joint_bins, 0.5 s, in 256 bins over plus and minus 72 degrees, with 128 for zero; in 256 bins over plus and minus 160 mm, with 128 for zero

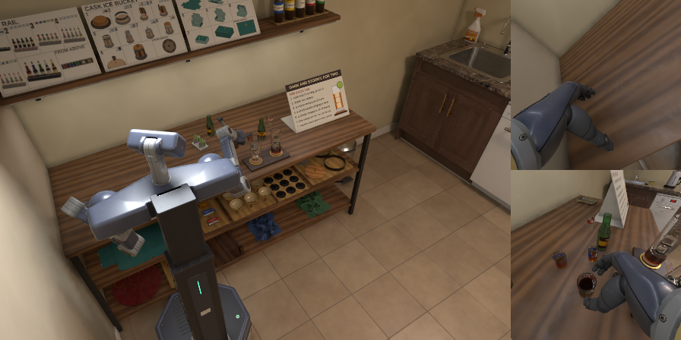R joints 53 45 -35 82 -3 -81 81, 563 -537 70, 50 1 -87, 2 -100 0, 56, tips 15 11 124, 24 82 125, 6 82 125, -10 40 66, -21 39 60. L joints -5 20 45 128 13 -115 -35, 379 311 63, 0 -4 -100, -100 4 -1, 96, tips 15 12 123, 21 -106 124, 4 -106 125, -13 -107 122, -28 -104 102. Torso joints 553. Base. Camera -966 129 1328, 66 -34 -67, -48 -88 -3

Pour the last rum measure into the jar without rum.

127 128 125 120 127 135 133 149 128 128 128 128 128 128 128 128 128 128 128 128 128 128 128 128 128 128 128 128 128 128 255 128 128 128 128 128 128 128 128 128 128 128 128 128 128 128 128 128 128 128
